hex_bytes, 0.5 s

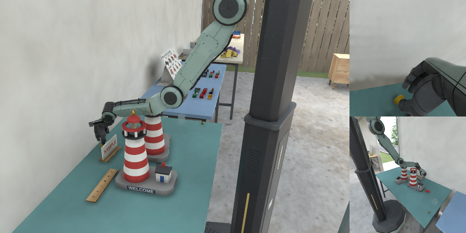R -389 752 1304, -4 100 5, -53 -6 85, 26, tips 20 34 148, 30 79 150, 8 79 150, -13 48 80. Base. Camera 810, 1 42 91, 100 -1 0

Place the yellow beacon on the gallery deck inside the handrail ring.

7FD7E59597F67E57FEDAE8008407FA8007AF8008007C77FF800800800800800800
